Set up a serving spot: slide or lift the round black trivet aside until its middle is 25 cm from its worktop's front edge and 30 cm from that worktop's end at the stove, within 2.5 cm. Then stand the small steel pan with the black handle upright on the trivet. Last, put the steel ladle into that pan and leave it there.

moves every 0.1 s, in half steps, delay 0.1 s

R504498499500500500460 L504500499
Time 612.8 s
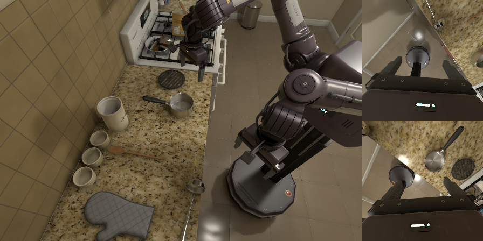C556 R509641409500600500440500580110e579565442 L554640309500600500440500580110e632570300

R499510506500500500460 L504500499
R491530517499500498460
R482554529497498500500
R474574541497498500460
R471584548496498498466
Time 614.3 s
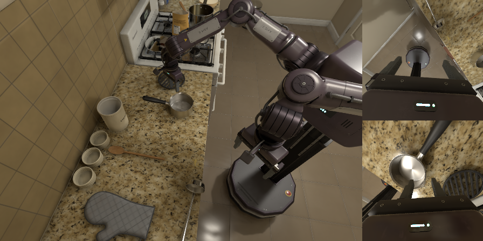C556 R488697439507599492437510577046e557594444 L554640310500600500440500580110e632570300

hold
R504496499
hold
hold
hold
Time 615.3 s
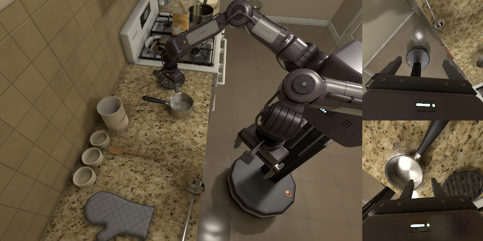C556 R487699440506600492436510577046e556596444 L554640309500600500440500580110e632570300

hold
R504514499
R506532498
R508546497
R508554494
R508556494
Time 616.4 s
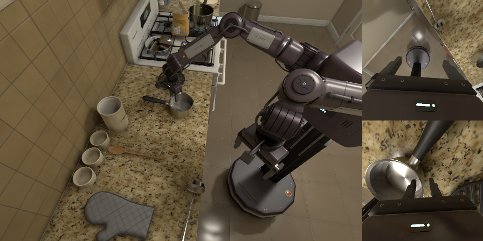C556 R488719438507599492437510577027e551606441 L554640309500600500440500580110e632570300

hold
R504496499500500500476
hold
hold
hold
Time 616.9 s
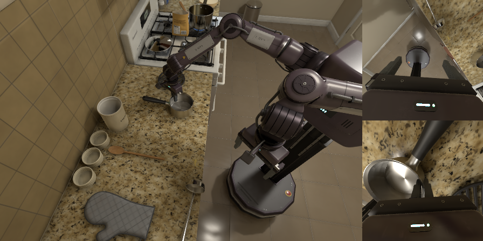C556 R488719438507599492437511577007e551607441 L554640309500600500440500580110e632570300

R504494499
R504478499
R504462499
R504456499
R506458501
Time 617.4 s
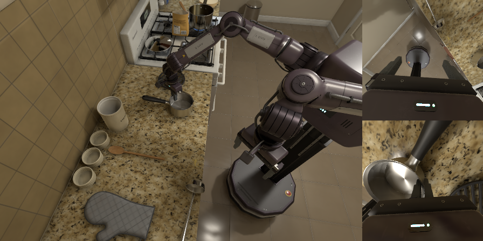C556 R488716438507599492436510576007e552605442 L554640309500600500440500580110e632570300

R504472499
R504488499
hold
hold
R524494482
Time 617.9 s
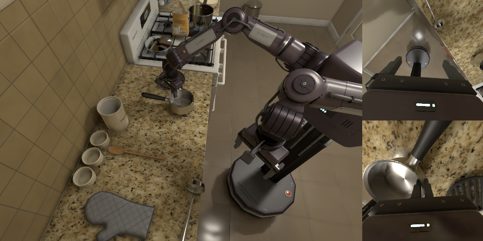C556 R488711438507599492437510577007e553602443 L554640309500600500440500580110e632570300

R543494464
R559494449e517486522
R567496443497500500500e517490522
R556510451e510498513
R537524469e497508500
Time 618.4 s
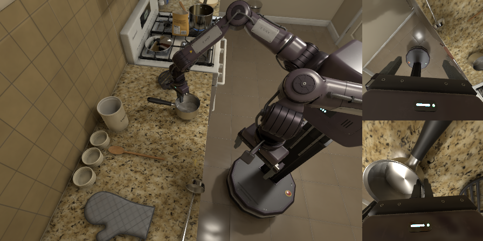C556 R499712428506599492436510577007e558599449 L554640309500600500440500580110e632570300

R517532486e487518490 L503500500
R508534497500500500535
R504520499
hold
R504498499
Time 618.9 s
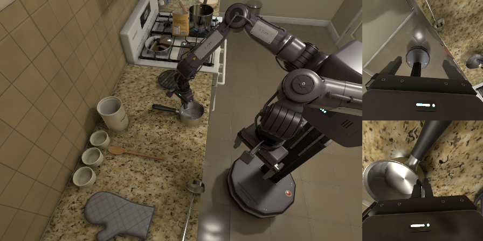C556 R503720424507600493436510577007e557602449 L554640310500600500440500580110e632570301

hold
hold
hold
hold
hold
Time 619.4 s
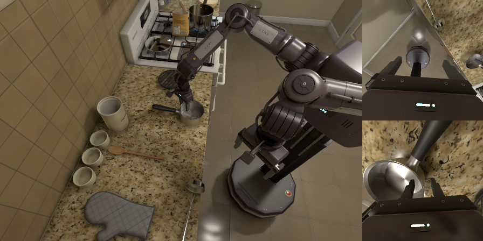C556 R503720424507599492436510577042e557602449 L554640309500600500440500580110e632570301

hold
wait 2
R502474503
R499448506500500500518
R497424512500502503500
R496416524499506506500
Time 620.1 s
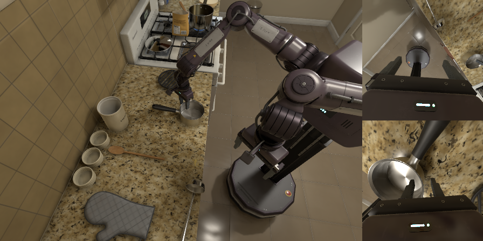C556 R503715424506599492436510576042e558600450 L554640309500600500440500580110e632570301

R485440550499516511500
R478474576498524517500e535506541
R475502588498528520500e534514540
R474516587497528522500e529512531
R475526585497528522500e523510523
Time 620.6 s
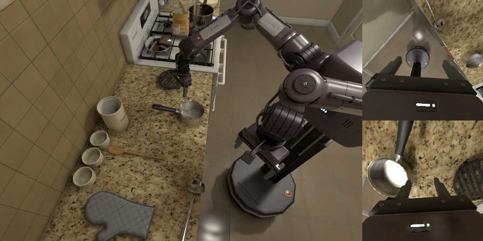C556 R497703440493599490449505586060e569598461 L554640310500600500440500580110e632570300

R475528585497528522500
R477530587497528522500
R478532586497528522500
R477532587498530524500
R474530587497530522500
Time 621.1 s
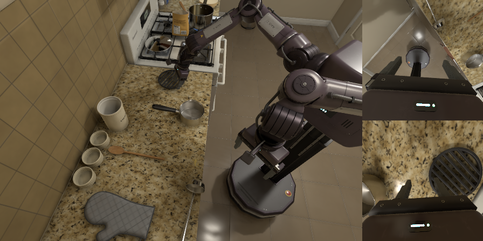C556 R489712463470595492473500596060e574601466 L554640309500600500440500580110e632570300

R476524583497526522500
R479520577498524520500
R486514560500520516500
R492508539500514510500
R496500518499506506500
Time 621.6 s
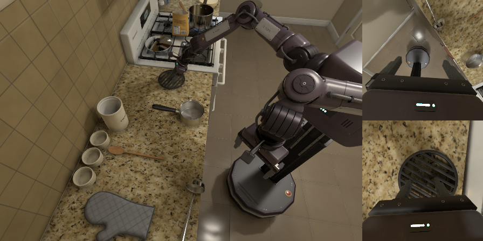C556 R482719485452588499497500600060e574609468 L554640310500600500440500580110e632570300

hold
hold
R504498499
hold
R504504499
R504510499
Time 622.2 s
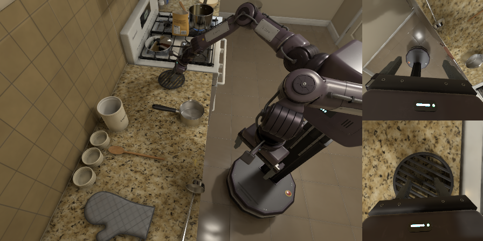C556 R481720487450587500500500600060e573610468 L554640309500600500440500580110e632570300

R504510499
R504508499
R504506499
hold
R504508499
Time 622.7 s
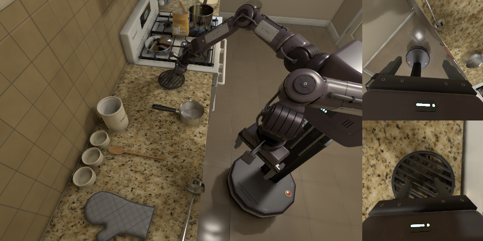C556 R481721487450586500500500600060e573612468 L554640309500600500440500580110e632570300

R503510495
R502510480
R502512460
R501512446500500500500
R502512440
